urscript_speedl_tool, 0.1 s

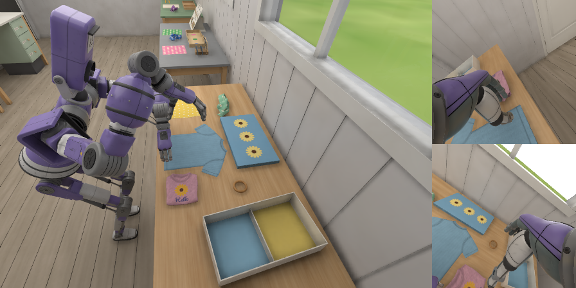R -92 436 587, 0 100 0, 98 0 19, 96, tips 15 -12 123, 21 106 124, 4 106 125, -13 107 122. L -228 751 676, 0 100 0, -22 0 98, 34, tips 15 -23 124, 21 -71 125, 4 -71 125, -12 -72 122. Base. Camera 841, 3 70 71, 100 -4 0

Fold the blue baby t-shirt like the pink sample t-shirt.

speedl(in_tool([0.000, 0.000, 0.000, 0.00, 0.00, 0.00]), a=5) # right
rq_move(0) # right
set_thumb([0.000, 0.000, 0.000]) # right
set_index([0.000, 0.000, 0.000]) # right
set_middle([0.000, 0.000, 0.000]) # right
set_ring([0.000, 0.000, 0.000]) # right
speedl(in_tool([0.002, -0.021, 0.015, -0.01, -0.05, 0.08]), a=5) # left
rq_move(167) # left
set_thumb([0.000, 0.000, 0.000]) # left
set_index([0.000, 0.000, 0.000]) # left
set_middle([0.000, 0.000, 0.000]) # left
set_ring([0.000, 0.000, 0.000]) # left
set_base([0.000, 0.000, 0.00])
